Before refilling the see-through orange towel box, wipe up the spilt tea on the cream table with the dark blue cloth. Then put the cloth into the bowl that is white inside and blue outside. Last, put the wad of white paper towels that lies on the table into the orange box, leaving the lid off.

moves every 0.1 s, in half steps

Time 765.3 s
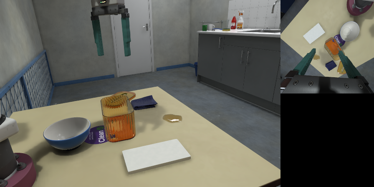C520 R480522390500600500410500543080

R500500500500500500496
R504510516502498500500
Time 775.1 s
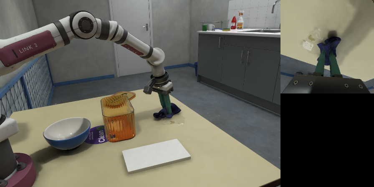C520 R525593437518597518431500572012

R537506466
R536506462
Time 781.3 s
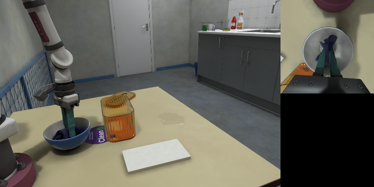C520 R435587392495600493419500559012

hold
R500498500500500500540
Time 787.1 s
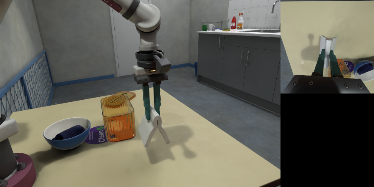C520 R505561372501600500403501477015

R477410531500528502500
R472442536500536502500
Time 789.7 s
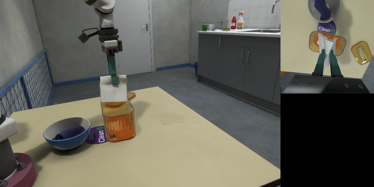C520 R473550416500600500463500593015

R500536500500496500500
R502558500
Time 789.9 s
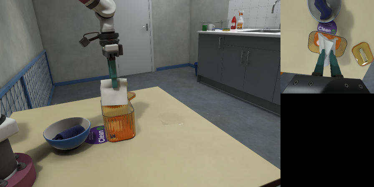C520 R473554415500600500462500593015

R502574500
R500582500502508500500
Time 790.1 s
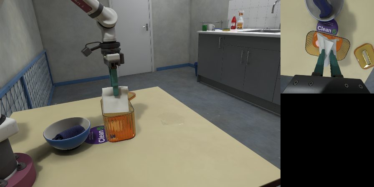C520 R474563415499600500462500592015

R498586500502516500500
R500582500500518498500
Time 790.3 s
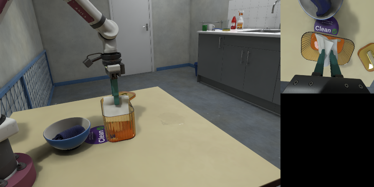C520 R473570416499600500466500594015

R500578498500514498500
R500568500502510500500
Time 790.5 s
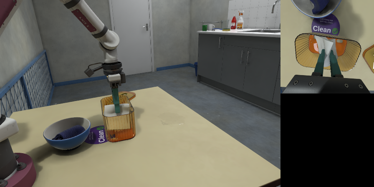C520 R473578415500600499470501596015

R500556500502508500500
R500546500500506500500
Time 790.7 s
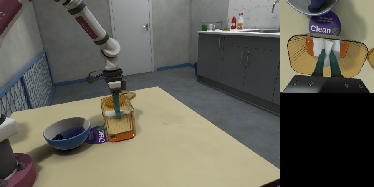C520 R473586415500600500473500596015

R500542500500506500500
R500530500
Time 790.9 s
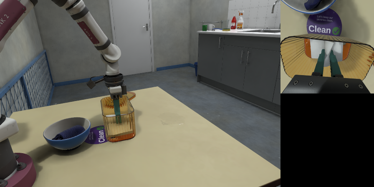C520 R473590415500600500474500597015

R500514500
hold
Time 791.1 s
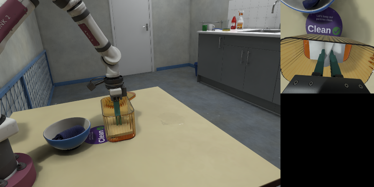C520 R473591415500600500474500597015

hold
R500498500500502500540
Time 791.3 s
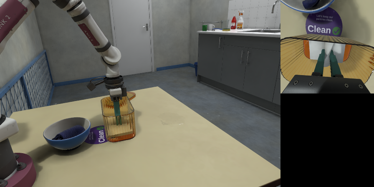C520 R473591416500600500474500597015

R500498500500502500540
R500498500500502500540
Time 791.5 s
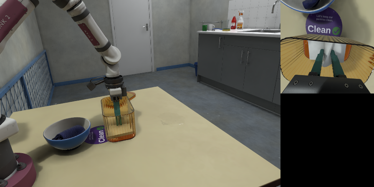C520 R473590416500600500475500597031

R500496500500502500540
R500488500500500500540
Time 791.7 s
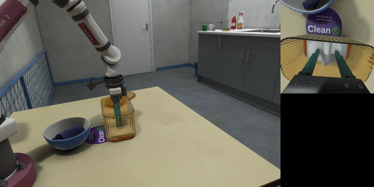C520 R473590415500600500475500597057

R500478500500500500527
R502454500
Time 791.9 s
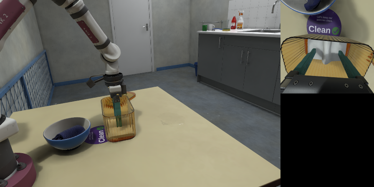C520 R473587415500600500475500597080

R502430500
R500410500
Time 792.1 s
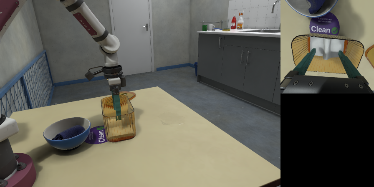C520 R474579415500600500475500597080

R500400500
R500394500
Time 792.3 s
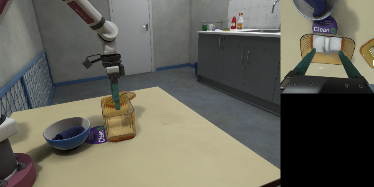C520 R473571415500600500475500597080

R500396500
R500414500
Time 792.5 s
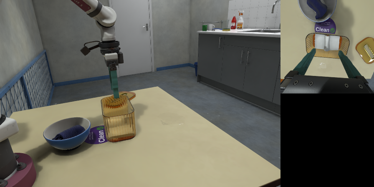C520 R474558415500600500475500597080

R500436500
R500466500
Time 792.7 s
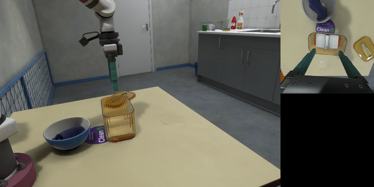C520 R474553415500600500475500597080

R498488500
hold
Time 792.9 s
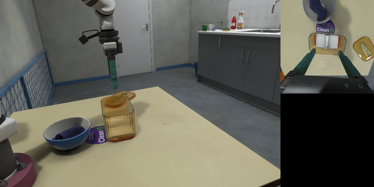C520 R473552415500600500475500597080

R500500500
hold
